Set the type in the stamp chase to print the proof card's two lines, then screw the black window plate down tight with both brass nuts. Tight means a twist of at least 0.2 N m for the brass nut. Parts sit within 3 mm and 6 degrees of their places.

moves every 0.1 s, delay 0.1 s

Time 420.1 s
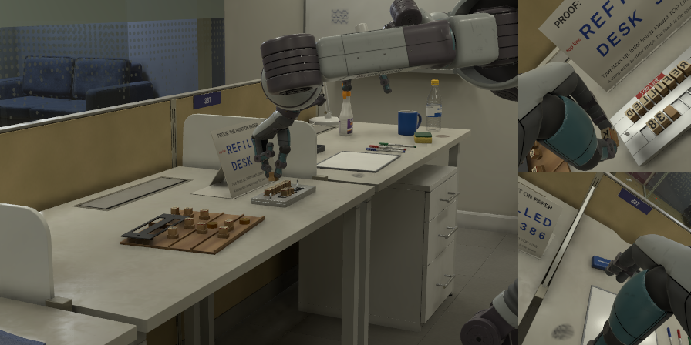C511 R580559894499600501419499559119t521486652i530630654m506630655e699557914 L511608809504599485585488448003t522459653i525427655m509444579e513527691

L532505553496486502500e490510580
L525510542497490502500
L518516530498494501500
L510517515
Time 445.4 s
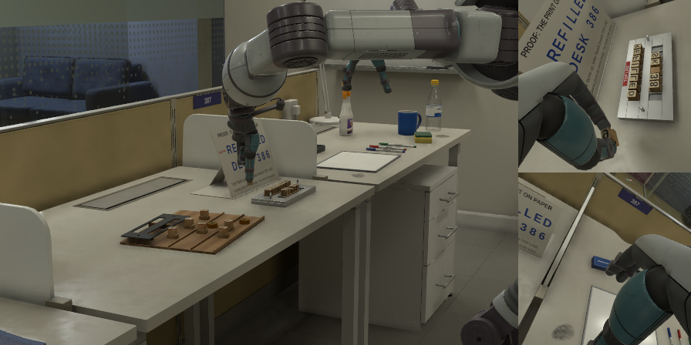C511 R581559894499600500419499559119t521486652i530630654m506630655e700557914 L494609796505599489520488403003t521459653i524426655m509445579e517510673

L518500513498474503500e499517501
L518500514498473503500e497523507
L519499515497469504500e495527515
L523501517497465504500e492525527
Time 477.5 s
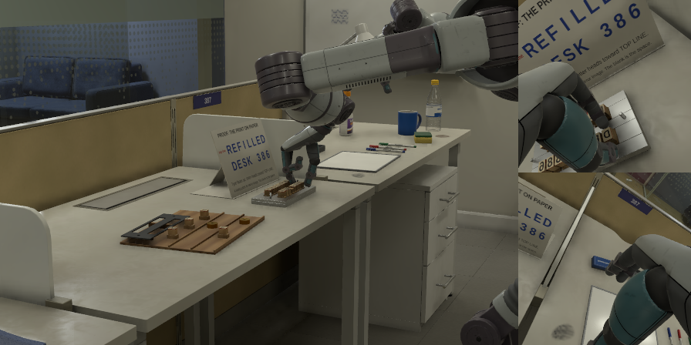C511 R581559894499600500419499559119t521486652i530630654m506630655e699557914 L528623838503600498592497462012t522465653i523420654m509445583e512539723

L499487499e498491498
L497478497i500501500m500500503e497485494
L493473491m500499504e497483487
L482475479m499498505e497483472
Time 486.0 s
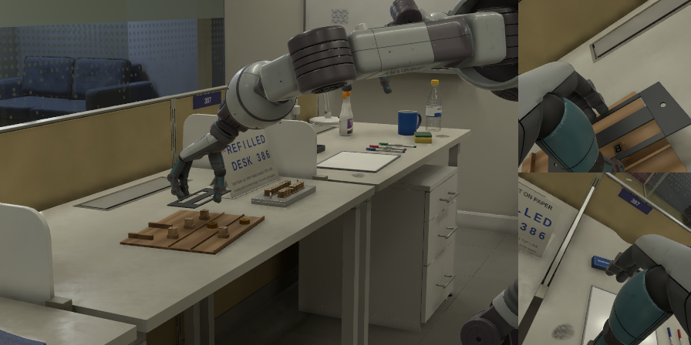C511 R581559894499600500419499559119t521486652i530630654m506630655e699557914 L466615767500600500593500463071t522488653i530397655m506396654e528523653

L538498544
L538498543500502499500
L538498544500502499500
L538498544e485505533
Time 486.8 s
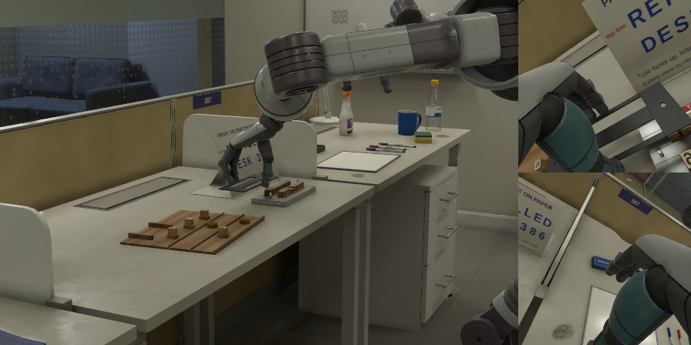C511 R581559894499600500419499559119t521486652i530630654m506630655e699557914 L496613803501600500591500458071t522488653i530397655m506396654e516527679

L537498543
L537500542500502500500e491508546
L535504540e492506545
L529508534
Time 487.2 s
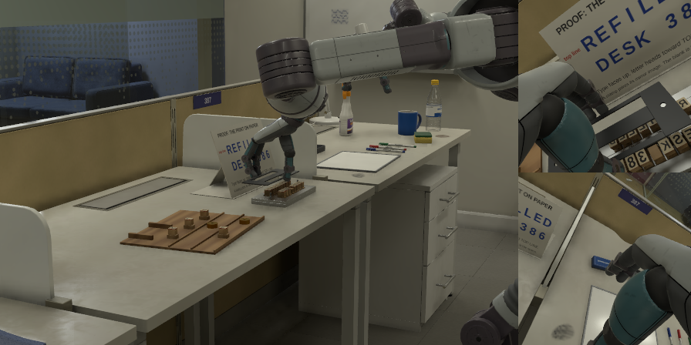C511 R581559894499600500419499559119t521486652i530630654m506630655e699557914 L511613820501600500590499456071t522488653i530397655m506396654e512530697

L522515524
L512516514
L505514506
L501509501
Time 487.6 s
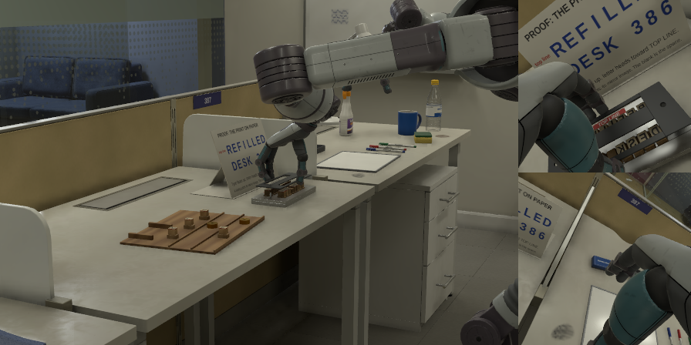C511 R580559894499600500419499559119t521486652i530630654m506630655e699557914 L517619827501600500590499456071t522488653i530397655m506396654e511535706

hold
hold
hold
L500501500501501500500
L500503500502501500500
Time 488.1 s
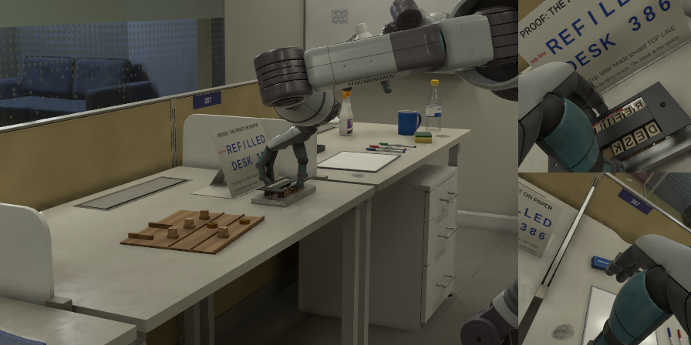C511 R581559894499600500419499559119t521486652i530630654m506630655e699557914 L517620827501600500590499456071t522488653i530397655m506396654e512535706

hold
hold
hold
hold
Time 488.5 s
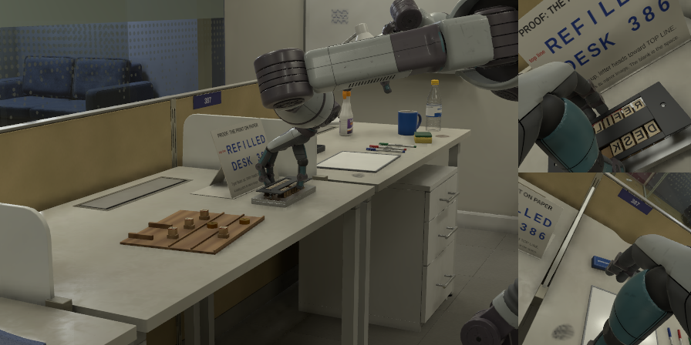C511 R581559894499600500419499559119t521486652i530630654m506630655e699557914 L517621827501600502590500455071t522488653i530397655m506396654e512536705

hold
L499499500
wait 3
L500500500500499500500
hold
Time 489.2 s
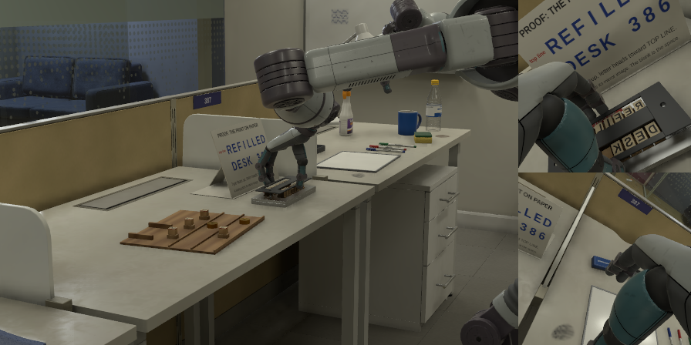C511 R581559894499600500419499559119t521486652i530630654m506630655e699557914 L517621827501600502590500456071t522488653i530397655m506396654e512536705

L500501500
L500502500
hold
L500501500
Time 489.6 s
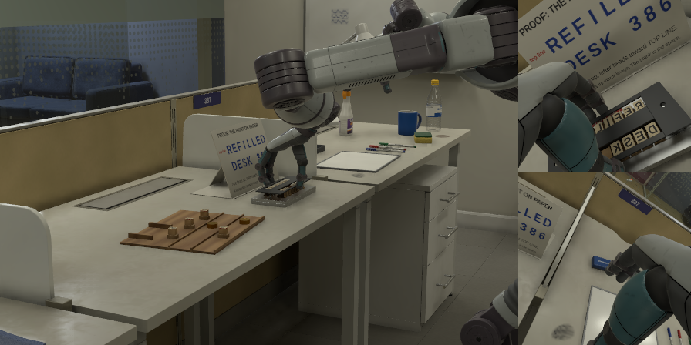C511 R581559894499600500419499559119t521486652i530630654m506630655e699557914 L517621827501600502590500456071t522488653i530397655m506396654e512537705

L500501500
L500502500
hold
hold
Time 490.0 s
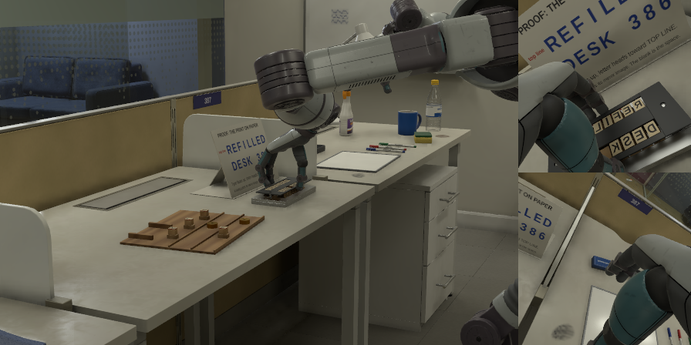C511 R581559894499600500419499559119t521486652i530630654m506630655e699557914 L517622827501600502590500456071t522488653i530397655m506396654e512537705

hold
L500501500e499496500
L500502500
L500503500
L501503500
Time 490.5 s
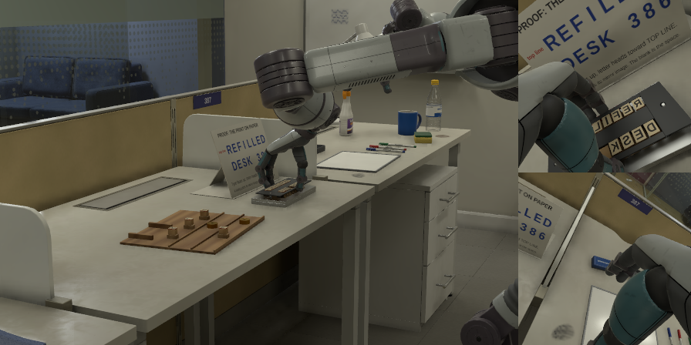C511 R581559894499600500419499559119t521486652i530630654m506630655e699557914 L517623827501600502590500456071t522488653i530397655m506396654e512536706

L500502500
L500501500
hold
hold
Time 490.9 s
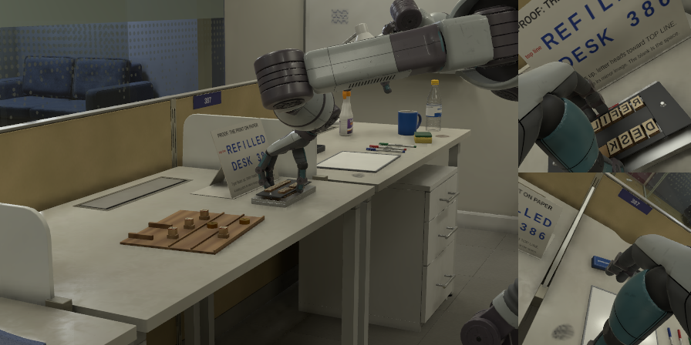C511 R581559894499600500419499559119t521486652i530630654m506630655e699557914 L517624827501600502590500456071t522488653i530397655m506396654e512537706

hold
Lt501491500i499506500m501503500
Lt500501500i500501500m500501500
Li500499500m500499500
hold
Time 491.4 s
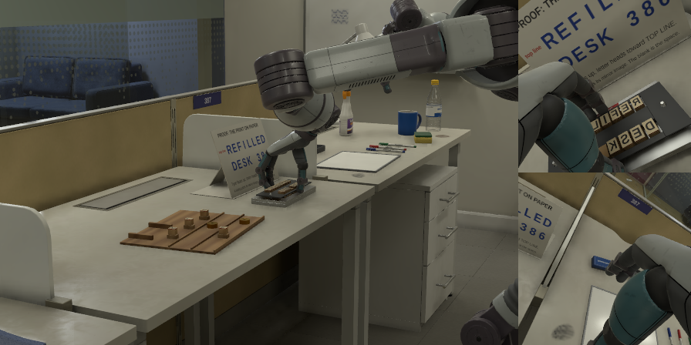C511 R581559894499600500419499559119t521486652i530630654m506630655e699557914 L517624827501600502590500456074t522490653i529396655m506395654e512537706

Lt500499500i500499500m500498500
Lt500502500i500498500m500498500
Lt500505500i500494500m500494500
Li500495500m500496500
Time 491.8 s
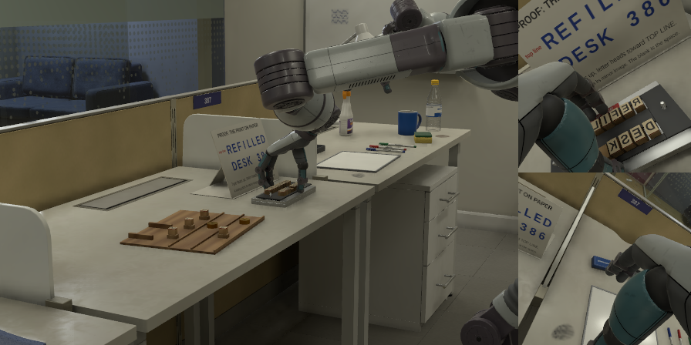C511 R581559894499600500419499559119t521486652i530630654m506630655e699557914 L517623827501600502590500456078t522491653i530393655m506393654e512537706

hold
hold
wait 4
L500495500
L500489499
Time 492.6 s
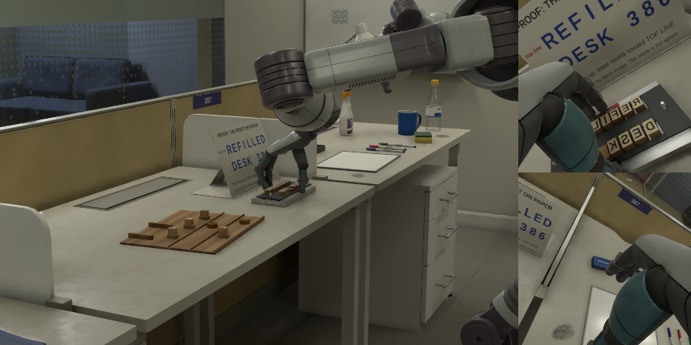C511 R581559894499600500419499559119t521486652i530630654m506630655e699557914 L517623827501600502590500456083t521494653i530390655m506390654e512537706

L499478498
L499471496e498484492
L497469493e498482489
L495473491e499484487
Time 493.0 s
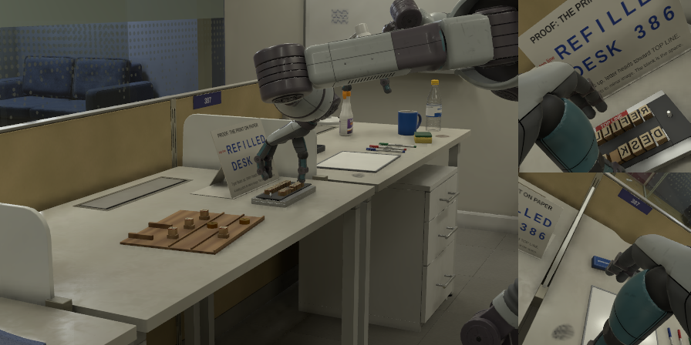C511 R581559894499600500419499559119t521486652i530630654m506630655e699557914 L516613825500600502590500456083t522494653i530390655m506390654e511531703

L495482491
L495489494
L498497496
L499498499
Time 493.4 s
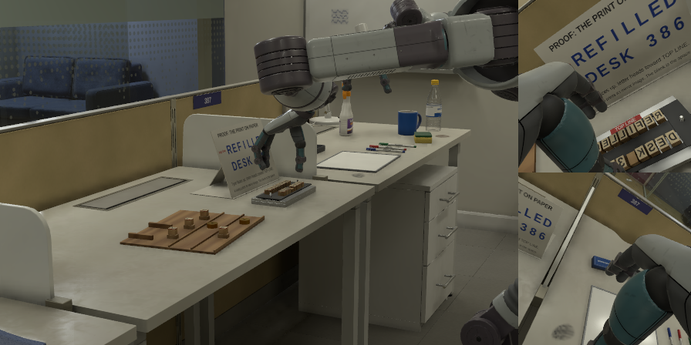C511 R581559894499600500419499559119t521486652i530630654m506630655e699557914 L515607822501600502590500456083t522494653i530390655m506390654e511528699

hold
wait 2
Lt500501500i500499500m500501500
Lt500505501i498494501m500514498
Lt500512500i495487500m501541478
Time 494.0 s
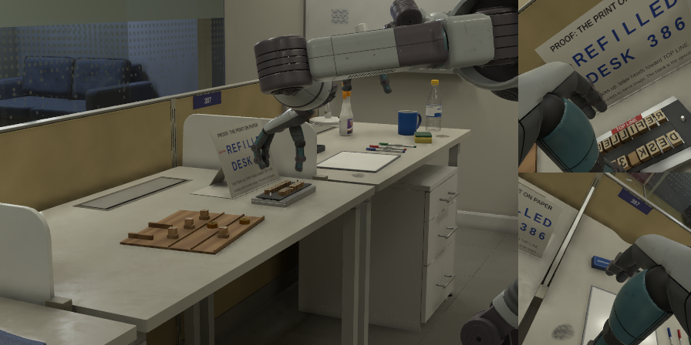C511 R581559894499600500419499559119t521486652i530630654m506630655e699557914 L515607822501600502590500456084t521494653i530389655m506391654e511528699

Lt500516499i493485498m502549455
Lt500514498i494488497m502537451
Lm502516466
Lt500504499
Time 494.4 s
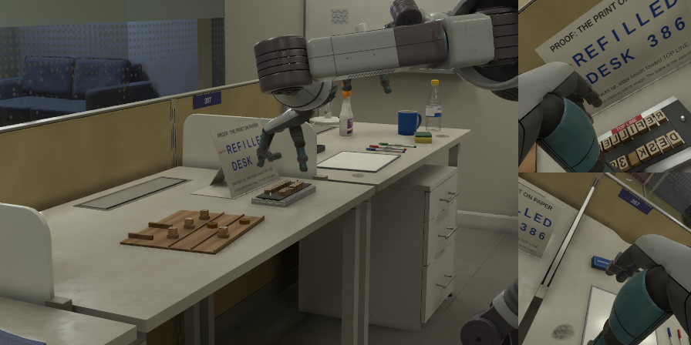C511 R581559894499600500419499559119t521486652i530630654m506630655e699557914 L515607822501600502590500456083t521512652i522372653m508443606e511528699

Lm501502492
Lm500500494
hold
hold
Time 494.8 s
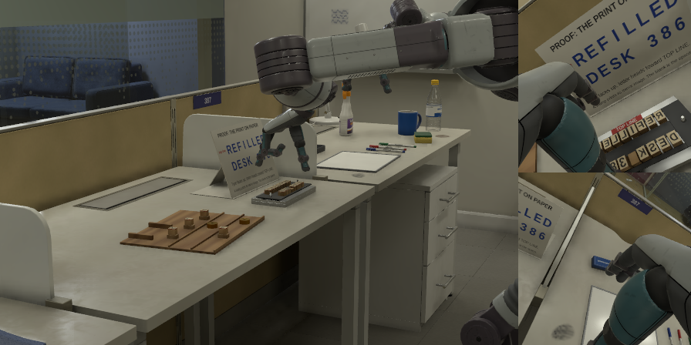C511 R581559894499600500419499559119t521486652i530630654m506630655e699557914 L515607822501600502590500456085t521514652i522371653m509446594e511528699

hold
Lt500496501i500502501
L498501497t500491502i500510502
L496501494500501500500t500488502i500514502
L493501488500502500500t500488501i500514501
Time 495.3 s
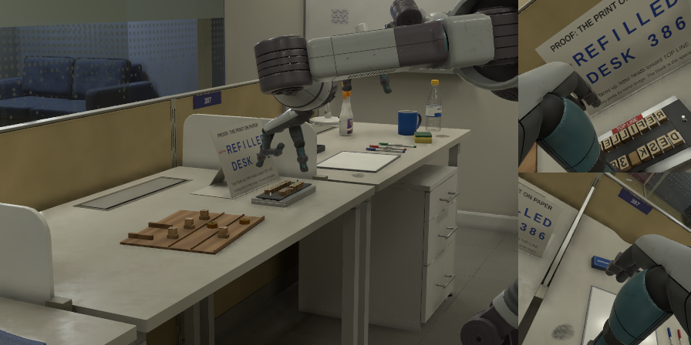C511 R581559894499600500419499559119t521486652i530630654m506630655e699557914 L514607821501600502590500456072t521506653i522381655m508446593e512528697

L489502482500504500500t500489500i500511500
L484503474500509500500t500491500i500510500e507493464
L480503468500515500500t500491500i500511495e511491454
L477503463500520500500t500492498i501511489e515489445
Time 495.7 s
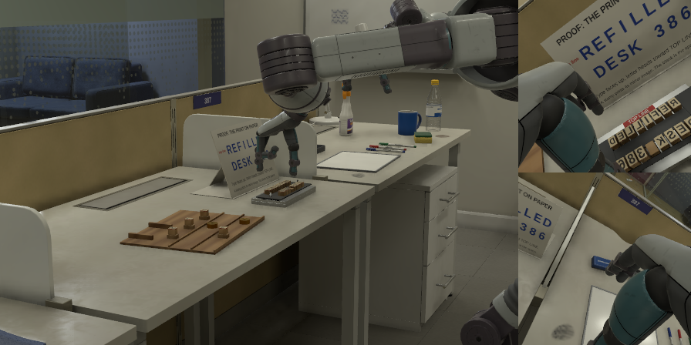C511 R581559894499600500419499559119t521486652i530630654m506630655e699557914 L508608812501600501584500445052t522493654i522396654m508446593e514526684

L474504459500523500500t500491493i502510484e518488444
L473504457500525500500t501491488i503508485e520487446
L473504456500525500500t502491484i502508491e521488451
L474504459500524500500t502492486i501504497e519488460
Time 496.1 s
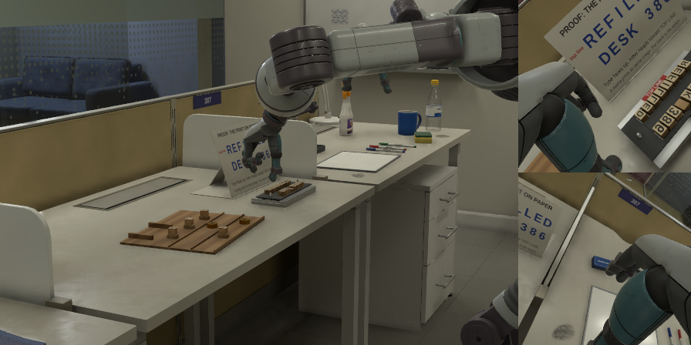C511 R581559894499600500419499559119t521486652i530630654m506630655e700557914 L498610795500600500561500421033t523481642i525409636m508446593e522522664

L476504462500523500500t501492491i500503499e515486471
L478504465500521500500t500496496i500504500e512487478
L479503467500519500500t500498499
L479503468500519499500t500499500
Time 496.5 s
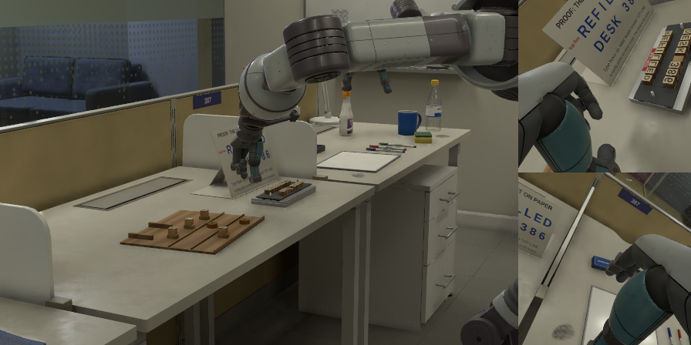C511 R581559894499600500419499559119t521486652i530630654m506630655e699557914 L489612781500600500534500406024t524474633i525414635m508446593e527517653

L479503467500519499500t500498500
L479503467500519499500t500499500i500501500
L478504466499520500500i500499500e506513492
L476505463499523500500t500499500i500500499
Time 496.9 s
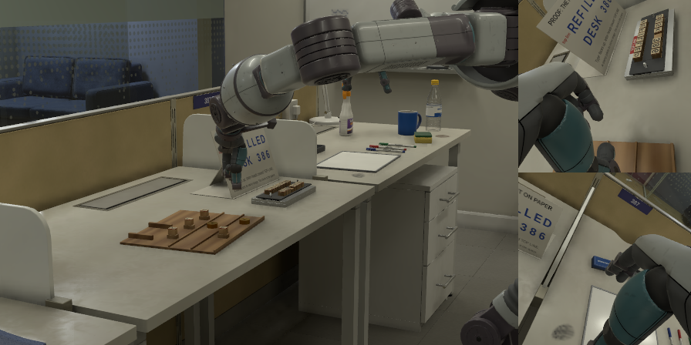C511 R581559894499600500419499559119t521486652i530630654m506630655e699557914 L481613767500600500508500400021t524472633i525415635m508446593e531519648

L475506459499524500500t500496499i500503499m500500498
L475507460500524499500t501494498i501506498m500501496
L478510464499521499500t501493498i501507498
L481513470499517499500t500500501i500497501m500500502
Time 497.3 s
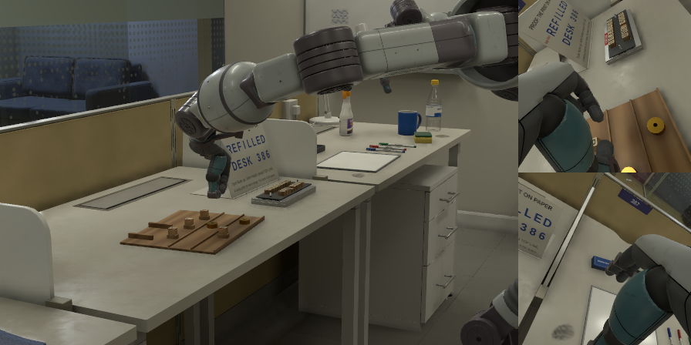C511 R581559894499600500419499559119t521486652i530630654m506630655e699557914 L471616752500600501476501403013t525467632i526420633m508447590e531523648

L485515477499512500500i499495502m500499503
L490516485499507500500
L495516491
L498512496t500501500
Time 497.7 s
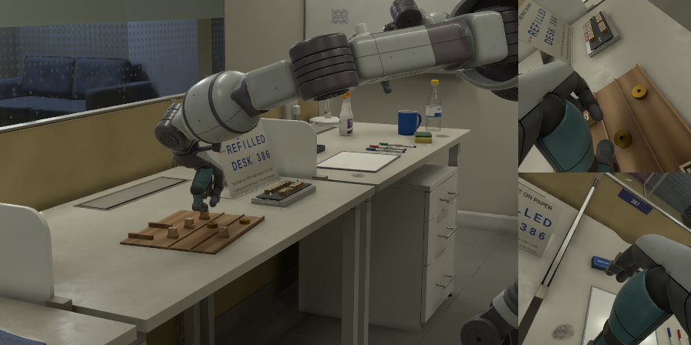C511 R581559894499600500419499559119t521486652i530630654m506630655e699557914 L467622745500600501464501407018t524469633i525415635m508446593e529526651

L500508499
hold
hold
hold
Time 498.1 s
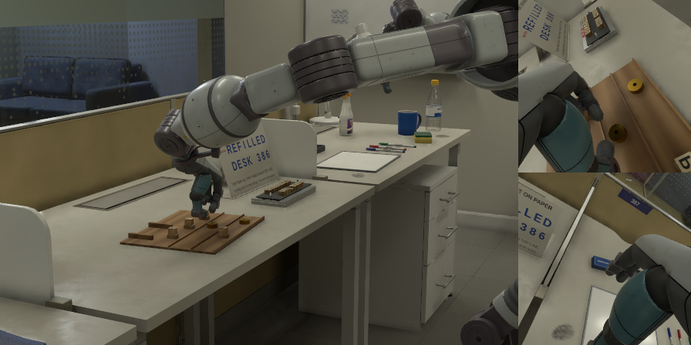C511 R581559894499600500419499559119t521486652i530630654m506630655e699557914 L467624744500600500465500406018t524469633i525415635m508446593e529527652

L505504500
L510509500e501498498
L509512500
L503511500
L501512500
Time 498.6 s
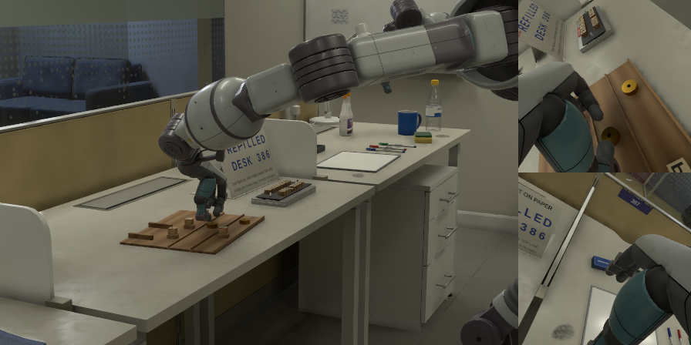C511 R581559894499600500419499559119t521486652i530630654m506630655e700557914 L470627744500600500465500406018t524469633i525415635m508446593e529527651

L500510500
L500506500
hold
hold
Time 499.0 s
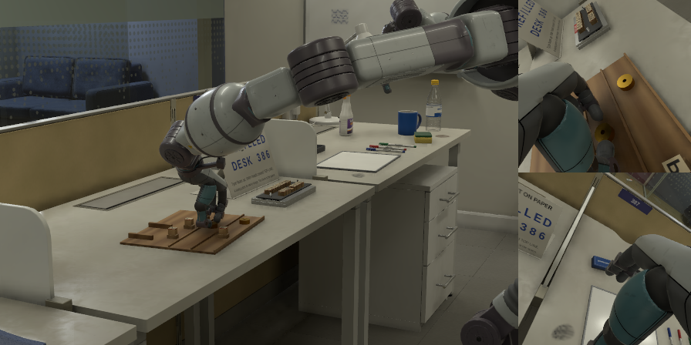C511 R580559894499600500419499559119t521486652i530630654m506630655e700557914 L470631744500600500465500406018t524469633i525415635m508446593e529528652

hold
L500501500
L500502501499500500500
L500503501
hold
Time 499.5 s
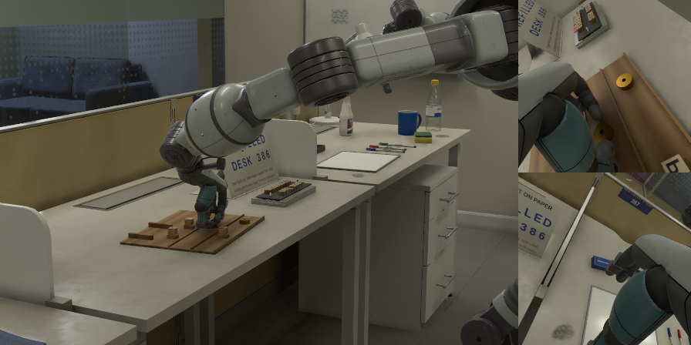C511 R581559894499600500419499559119t521486652i530630654m506630655e700557914 L470631745500600500465500406018t524469633i525415635m508446593e529528653

L500502499
hold
L500500500i500499500
L500500500
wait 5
Lt500496500i500504500
Lt500495500
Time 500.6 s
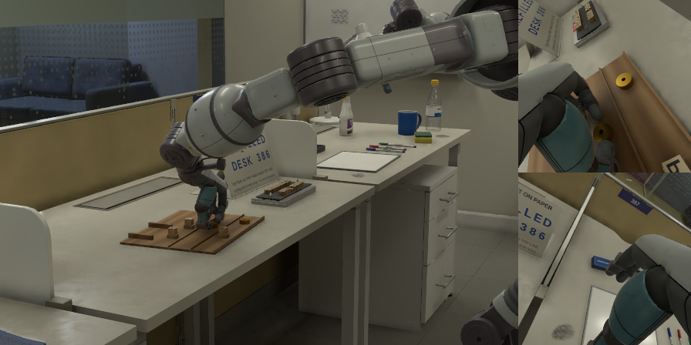C511 R581559894499600500419499559119t521486652i530630654m506630655e700557914 L470631745500600499465500406019t524469633i525414635m508446593e529528653

Li501505500
Li501505500
Li501505500
Lt500503500i499500500
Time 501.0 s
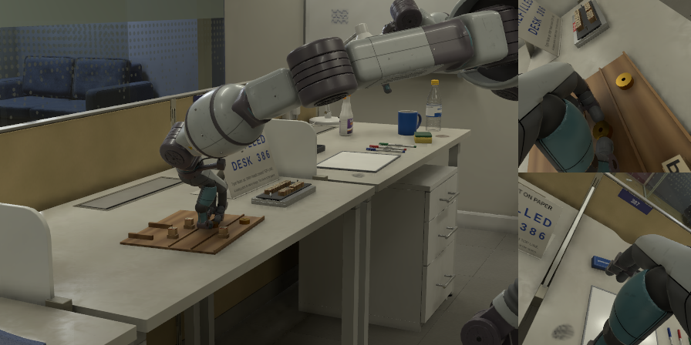C511 R581559894499600500419499559119t521486652i530630654m506630655e700557914 L470631745500600499465500406011t524465633i526420635m508446593e529528653

Lt500500499i500501499m500500499
Lt500497498i500502498m500501496
Li501504498
Lm500500496
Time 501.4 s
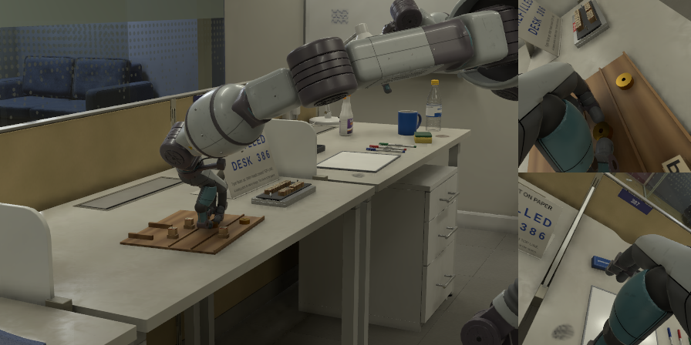C511 R581559894499600500419499559119t521486652i530630654m506630655e700557914 L470631745500600499465499406011t524465633i526421634m508446590e529528653

Lt501496499i501505499m500500496
Lt500496499m500500496
Lm500500496
Lt500495499i500505499m500500496
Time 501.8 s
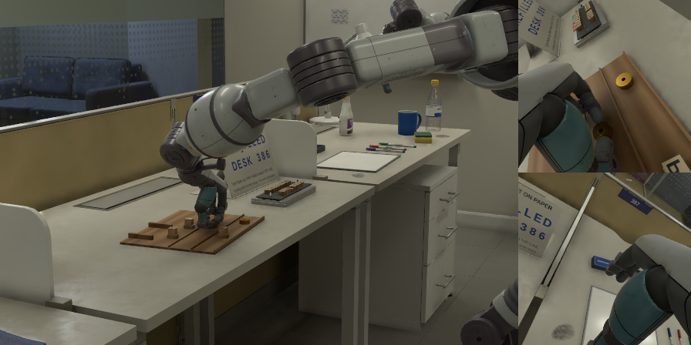C511 R581559894499600500419499559119t521486652i530630654m506630655e700557914 L470631745500600499465500406010t524464633i527422635m508446585e529528653

L500499500m500500496
Lm500500496
L500496500t501494498i501506498m500499497
L500491500
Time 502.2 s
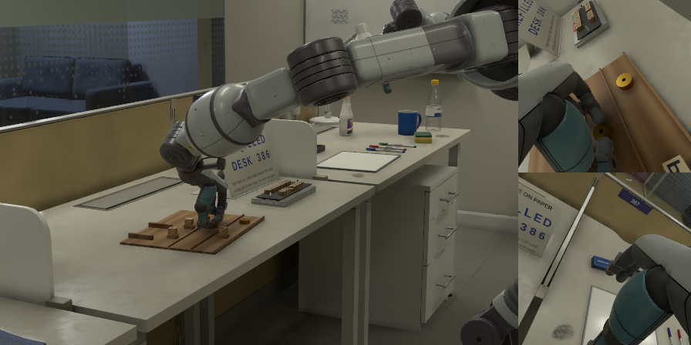C511 R581559894499600500419499559119t521486652i530630654m506630655e700557914 L470631745500600499465499406010t524464633i526422635m509446580e529528652

L501482502
L503475504500499500500
L509473516500496500500
L516478530500492500500
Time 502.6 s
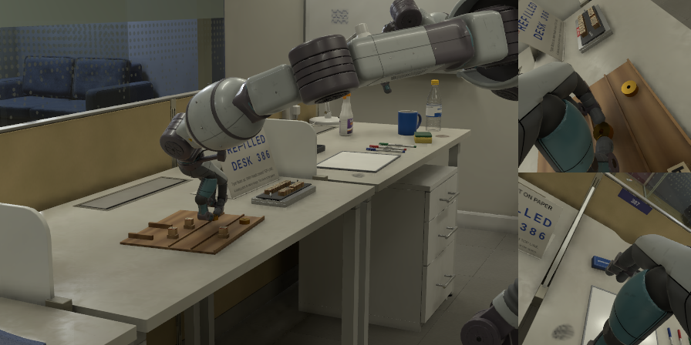C511 R580559894499600500419499559119t521486652i530630654m506630655e699557914 L471623746500600499466499406010t525464633i526422635m508445579e530526650

L525486545500485500500e499492500
L529492553501479500500e498492502
L530495555501476500500e496493505
L528497549501478500500e494496509
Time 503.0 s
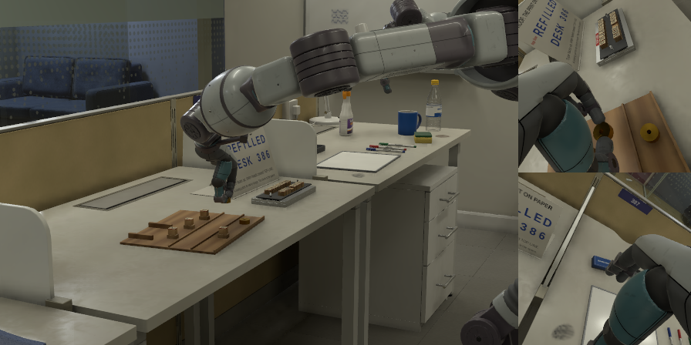C511 R581559894499600500419499559119t521486652i530630654m506630655e700557914 L480618764500600499488499401010t525464633i526422635m508445579e529523651

L526498544501480501500e492495512
L524498542502481501500
L524499542501482501500
L523499541501482500500e491511517
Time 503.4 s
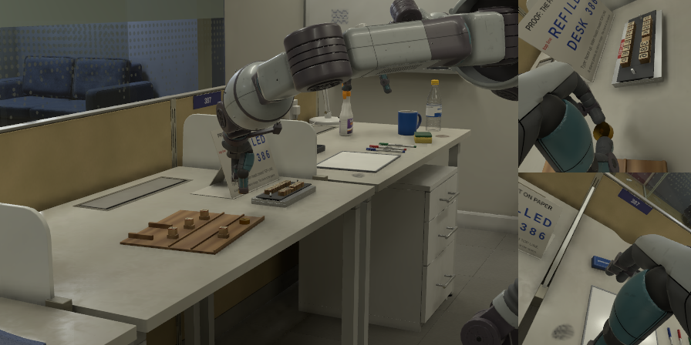C511 R581559894499600500419499559119t521486652i530630654m506630655e699557914 L491618782500600499516499401010t525464633i526422635m508445579e525521657

L524499543501481500500e492525520
L526500546501479501500e492536525
L528498551501477501500
L531498556501474501500
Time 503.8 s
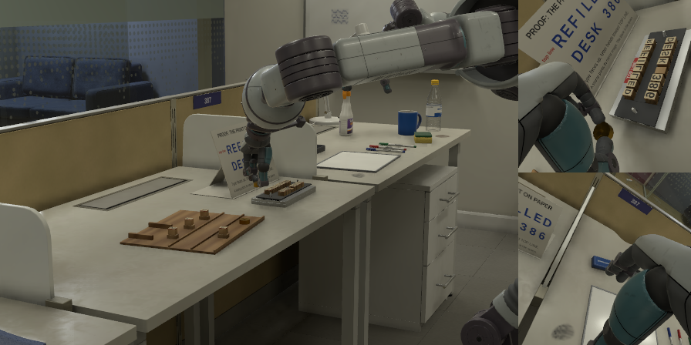C511 R581559894499600500419499559119t521486652i530630654m506630655e700557914 L501617800501600499543499410010t525464633i526423635m508445579e521533668

L533498561500473501500
L535499563500472501500e484530575
L535499563500472501500e488529583
L533500560500474502500e493526585
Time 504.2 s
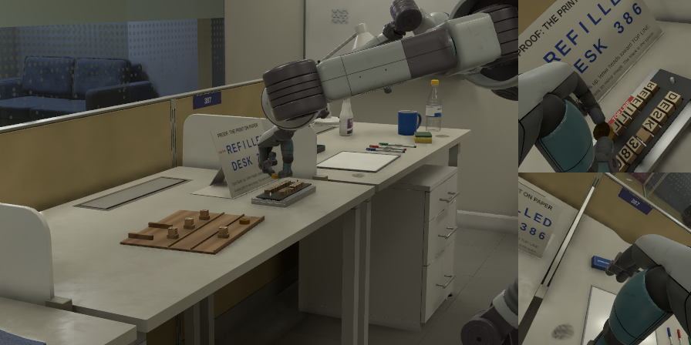C511 R581559894499600500419499559119t521486652i530630654m506630655e699557914 L514616824502600500573499432010t525464633i526423635m508445579e515544696

L531504554499478502500e499524581
L526511544499485501500e504520565
L519514532499491501500e506517546
L510515517e505512525
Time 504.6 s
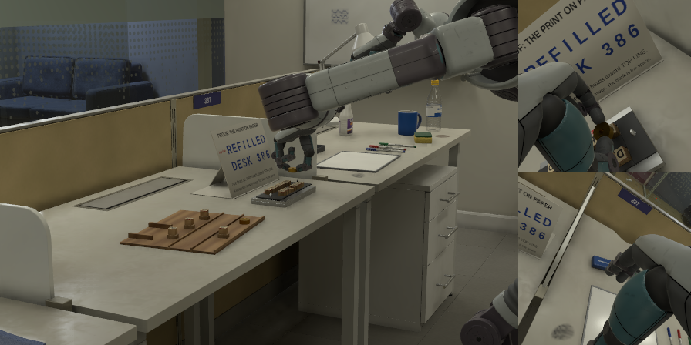C511 R581559894499600500419499559119t521486652i530630654m506630655e699557914 L525618844501600500589499454010t525464633i526423635m508445579e516553722

L504513506e503508510
L500507501
L500503500
hold
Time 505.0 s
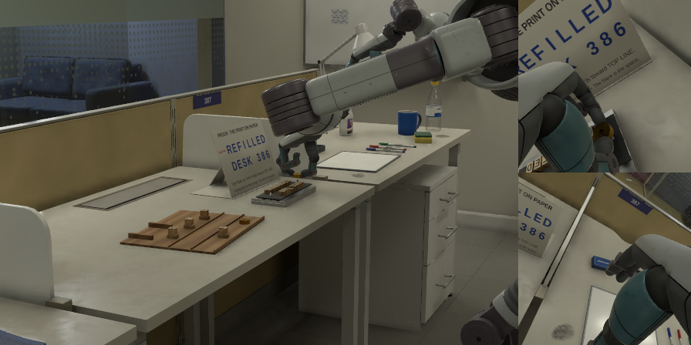C511 R580559894499600500419499559119t521486652i530630654m506630655e699557914 L526622847500600499590500455010t525464633i526423635m508445579e516555725

hold
hold
L500501499
L500503499501499500500
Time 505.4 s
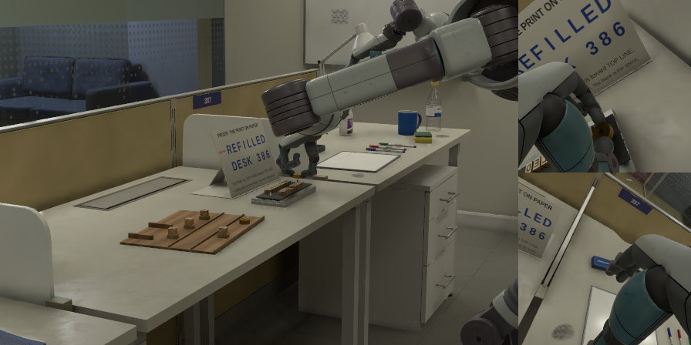C511 R581559894499600500419499559119t521486652i530630654m506630655e699557914 L527623847500600499589500455010t525464633i526423635m508445579e517555725

L500504499
L500504500
L500503501
L500503501
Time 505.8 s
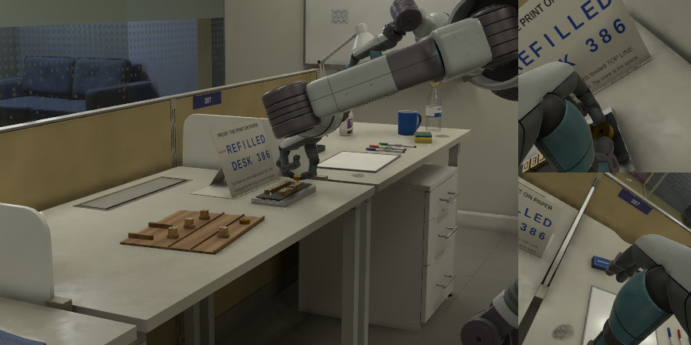C511 R581559894499600500419499559119t521486652i530630654m506630655e699557914 L527624847500600500590500456010t525464633i526423635m508445579e517556724

L500503500
L500504500
L500504500
L500503500
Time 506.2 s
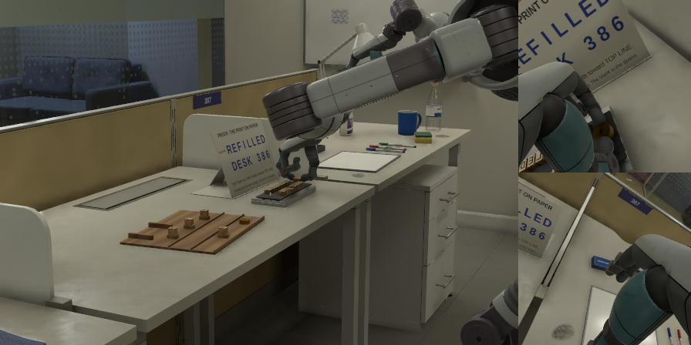C511 R581559894499600500419499559119t521486652i530630654m506630655e699557914 L527626847500600500590500456010t525464633i526423635m508445579e517557724

L500502500
L500502500
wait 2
L500502500t500496499i501504498m500499499
Lt500499500i500501500m500499500
Lt500501500i500499500m500501500
Lm500501501
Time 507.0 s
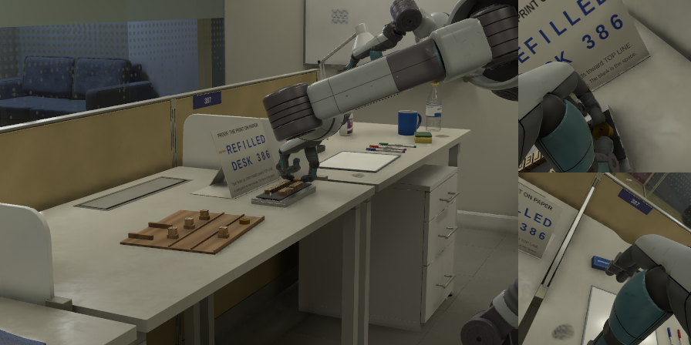C511 R581559894499600500419499559119t521486652i530630654m506630655e699557914 L527626847500600500590500456011t525465633i526422636m508445579e517557724

Lt500501500i500499500
Lt500502500
Lt500504501i499497500
Lt500508500i499491499m500500504
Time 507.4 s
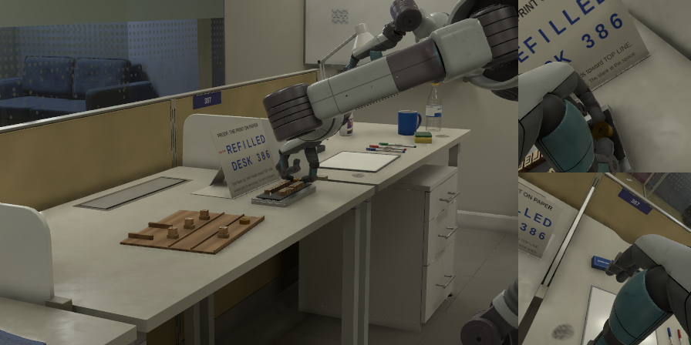C511 R581559894499600500419499559119t521486652i530630654m506630655e699557914 L527627847500600500590500456014t524467633i526420636m508445580e517557724

Lt500511502i499488500m500500507
Lt498510505i498488502m500500507
Lt496509511i497490508m500500508
Lt497509515i497491513m500500506
